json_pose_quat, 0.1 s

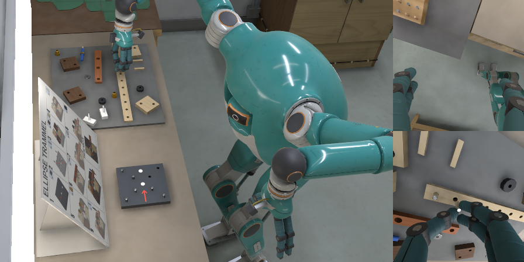R 387 -403 53, 17 16 -97, -16 98 14, 0, tips 0 -9 145, 12 9 147, -12 4 145. L 353 463 238, 0 0 -100, 0 -100 0, 126, tips 0 75 145, 12 -74 147, -12 -74 147. Base. Camera 929 986 1339, -37 -57 -73, -89 46 9
{"right": {"position": [0.387, -0.403, 0.053], "rotation": [0.093, -0.072, 0.990, 0.076], "gripper": 0.000, "thumb": [0.000, -0.009, 0.145], "index": [0.012, 0.009, 0.147], "middle": [-0.012, 0.004, 0.145]}, "left": {"position": [0.353, 0.463, 0.238], "rotation": [0.001, -1.000, 0.000, 0.000], "gripper": 0.126, "thumb": [0.000, 0.075, 0.145], "index": [0.012, -0.074, 0.147], "middle": [-0.012, -0.074, 0.147]}, "base": [0.000, 0.000, 0.000]}

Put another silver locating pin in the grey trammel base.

{"right": {"position": [0.390, -0.381, 0.074], "thumb": [0.000, -0.007, 0.144], "index": [0.012, 0.003, 0.145]}}
